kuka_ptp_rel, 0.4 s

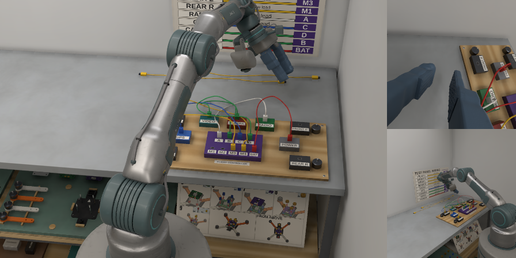R joints 36 56 50 -42 88 -75, 492 -538 891, -53 -43 -73, -69 72 8, 27. Torso joints 27. Base. Camera -897 60 1964, 74 -16 -65, -24 -97 -3

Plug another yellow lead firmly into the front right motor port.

PTP_REL {A1 -4.96, A2 8.82, A3 -4.89, A4 -18.16, A5 -5.56, A6 -1.49}
